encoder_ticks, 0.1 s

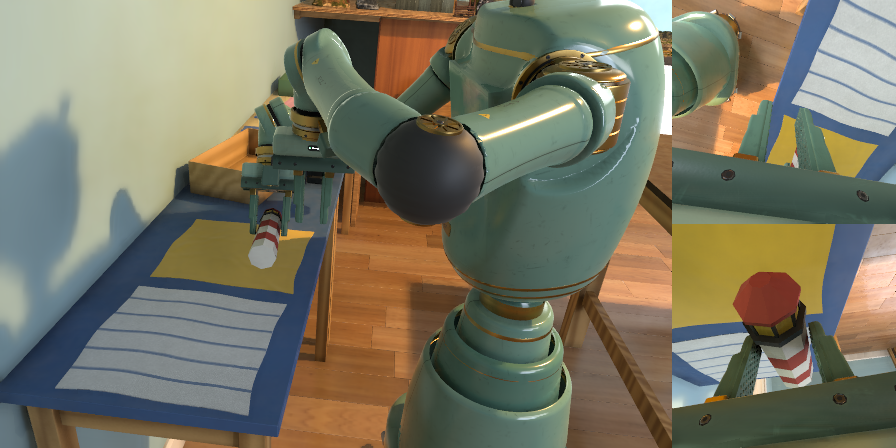R joints 46 15 -40 98 92 -110 -3, 490 -11 87, 2 52 -86, -100 1 -2, 47. L joints 97 50 -81 126 132 -119 25, 410 191 220, 1 0 -100, 100 -2 1, 24. Torso joints 265. Base. Camera 411 896 555, -5 -89 -44, -100 2 6
2575,2213,1591,3162,3089,795,2009,47,3151,2614,1132,3480,3549,690,2337,24,265,0,0,2048

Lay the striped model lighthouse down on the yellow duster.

2574,2214,1592,3164,3090,795,2009,28,3151,2614,1132,3481,3549,690,2338,24,265,21,-1,2021
